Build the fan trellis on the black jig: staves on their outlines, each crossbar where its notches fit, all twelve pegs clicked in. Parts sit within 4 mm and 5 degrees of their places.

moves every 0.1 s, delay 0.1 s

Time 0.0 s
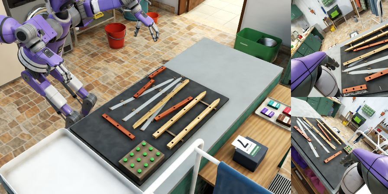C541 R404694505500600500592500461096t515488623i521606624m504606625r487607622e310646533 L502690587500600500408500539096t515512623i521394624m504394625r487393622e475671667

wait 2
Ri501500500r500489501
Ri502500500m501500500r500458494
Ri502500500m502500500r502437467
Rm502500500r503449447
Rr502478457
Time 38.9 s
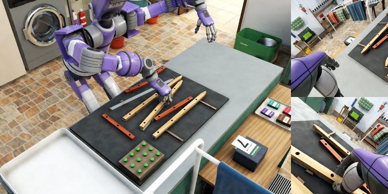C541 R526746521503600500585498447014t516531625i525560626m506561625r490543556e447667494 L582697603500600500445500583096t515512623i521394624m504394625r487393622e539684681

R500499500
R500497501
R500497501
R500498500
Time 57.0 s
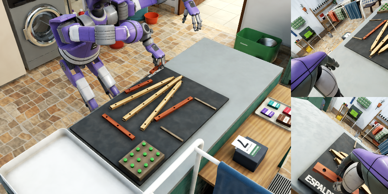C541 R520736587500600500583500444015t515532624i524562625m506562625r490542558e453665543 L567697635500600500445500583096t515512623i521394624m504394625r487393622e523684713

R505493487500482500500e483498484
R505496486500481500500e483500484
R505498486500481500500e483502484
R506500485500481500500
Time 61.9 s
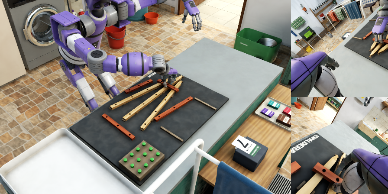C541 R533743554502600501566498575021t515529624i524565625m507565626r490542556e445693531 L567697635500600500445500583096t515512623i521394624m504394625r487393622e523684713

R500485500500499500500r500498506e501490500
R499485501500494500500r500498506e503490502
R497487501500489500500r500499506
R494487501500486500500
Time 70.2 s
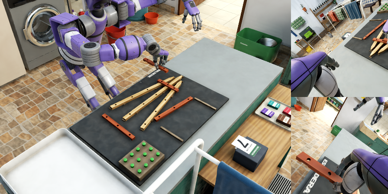C541 R521730577500600500568500573015t515531624i524561625m507561626r489543556e440681526 L567697634500600500445500583096t515512623i521394624m504394625r487393622e523684711

B516480500
B521475500
B526470500
B528467500
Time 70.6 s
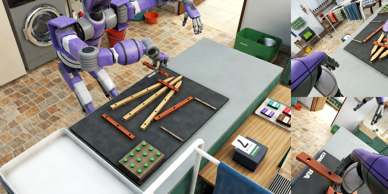C541 R521730563500600500568500573015t515531624i524561625m507561626r489543556e439681513 L566697621500600500445500583096t515512623i521394624m504394625r487393622e523684698

B530465500
B529466500
B528467500
B526469500
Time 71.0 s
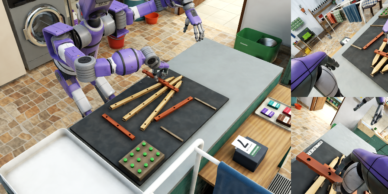C541 R520730544500600500568500573015t515531624i524561625m507561626r489543556e439681494 L566697601500600500445500583096t515512623i521394624m504394625r487393622e522684679

B523473500
B518479500
B513484500
B508491500
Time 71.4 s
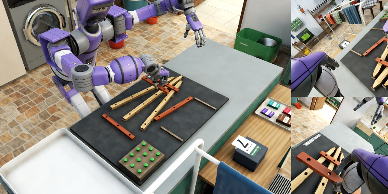C541 R520730531500600500568500573015t515531624i524561625m507561626r489543556e438681481 L565697588500600500445500583096t515512623i521394624m504394625r487393622e522684666

hold
hold
hold
hold
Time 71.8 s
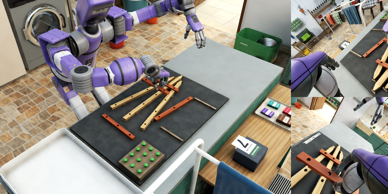C541 R520730530500600500568500573015t515531624i524561625m507561626r489543556e439681480 L565697588500600500445500583096t515512623i521394624m504394625r487393622e522684665

hold
hold
hold
R501506501500499500500
R502513501501498499500
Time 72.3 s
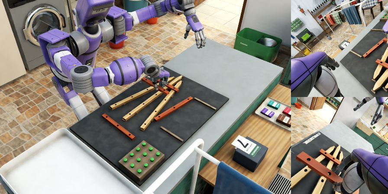C541 R520730530500600500568500574015t515531624i524561625m507561626r489543556e439681480 L565697588500600500445500583096t515512623i521394624m504394625r487393622e522684665

R503517501501498499500
R503516500501498499500
R503515501
R503513501
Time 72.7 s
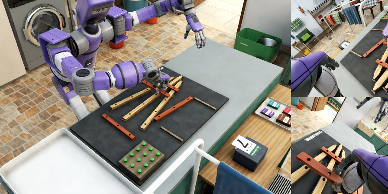C541 R521737531501600502565498576015t515531624i524561625m507561626r489543556e440686481 L565697587500600500445500583096t515512623i521394624m504394625r487393622e522684665

R502511501
R501509501
hold
R500502500
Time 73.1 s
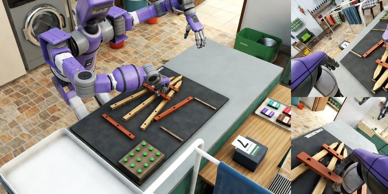C541 R522741531501600502565498576015t515531624i524561625m507561626r489543556e440689481 L565697587500600500445500583096t515512623i521394624m504394625r487393622e522684665

hold
hold
R500503500
R499506500
R499507500
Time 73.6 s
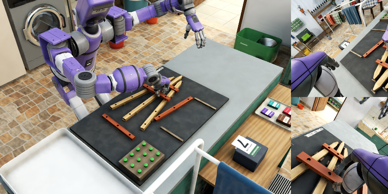C541 R522742531501600502566498576015t515531624i524561625m507561626r489543556e440689481 L565697587500600500445500583096t515512623i521394624m504394625r487393622e522684665

R500505500
R501502499
R501501499
R501501500
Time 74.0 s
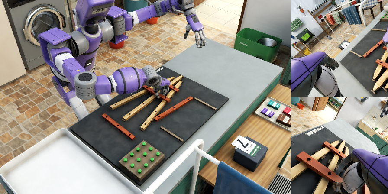C541 R522744531501600501566498576015t515531624i524561625m507561625r489543556e440690481 L565697587500600500445500583096t515512623i521394624m504394625r487393622e522684665

R500501500e500496500
R500502500
R500502500
R500502500
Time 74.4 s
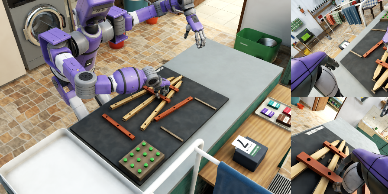C541 R522745531501600502566498576015t515531624i524561625m507561625r489543556e441690481 L565697587500600500445500583096t515512623i521394624m504394625r487393622e522684665

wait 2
Rt501510497i499496499m499495498
R500500500t500499500i500499500m500499500
R500499500i500501500m500501500
R500499500t500499500i500502500m500502500
R500498500t500499500i500503500m500503500
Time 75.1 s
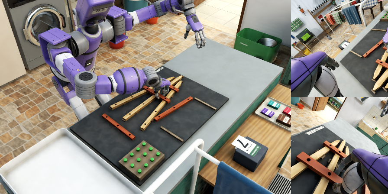C541 R522745531501600502565498576019t515529624i524563625m507562626r489543556e441689481 L565697587500600500445500583096t515512623i521394624m504394625r487393622e522684665

R500496500t500498500i500503500m500503500
R500491500t500494500i500506500m500507500r500499504
R500487500500502500500t500495500r501498506
R500486500500506500500i500504500r501497507
